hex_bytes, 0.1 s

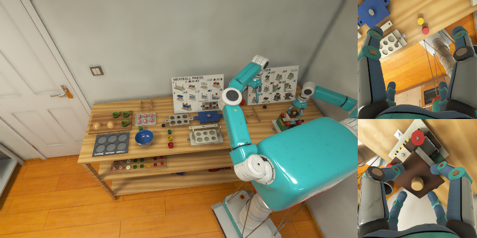R 779 1028 914, 0 100 -2, 100 0 9, 60, tips 0 -37 123, 37 0 123, 0 36 123, -36 0 123. L 398 794 868, 0 100 0, 94 0 35, 126, tips 0 73 123, 73 0 123, 0 -73 123, -73 0 123. Base. Camera 1211, -3 76 65, 100 4 0

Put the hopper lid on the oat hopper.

7FF7FF7D280080080085E800800800800800800800800800800800800800800800800800800000800800800800800800800800800800800800800800800
